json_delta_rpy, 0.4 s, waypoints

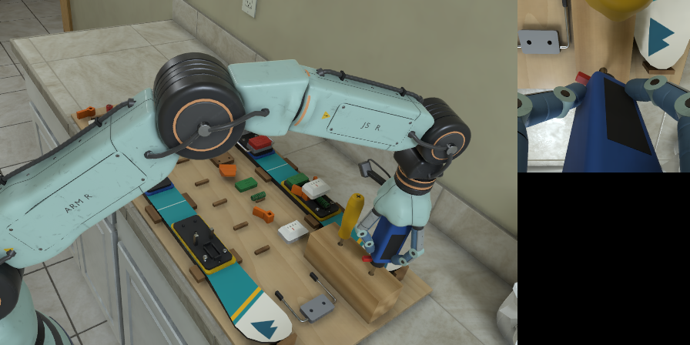R 564 -240 160, 1 1 -100, 87 -49 1, 39, tips 0 -24 145, 26 14 146, -25 15 146. Base. Camera -21 -519 750, 53 58 -62, 80 -59 13

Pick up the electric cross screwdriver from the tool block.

{"arm": {"position": {"x": 0.4, "y": -0.6, "z": 51.3}, "rotation": {"roll": -0.1, "pitch": -0.1, "yaw": 0.0}, "grip": 0.17, "thumb": {"thumb_x": 0.0, "thumb_y": 38.1, "thumb_z": -25.2}, "index": {"index_x": -47.1, "index_y": -26.6, "index_z": -42.9}, "middle": {"middle_x": 46.2, "middle_y": -26.9, "middle_z": -43.8}}, "base": {"forward": 0.0, "left": 0.2, "turn_left": 0.0}}
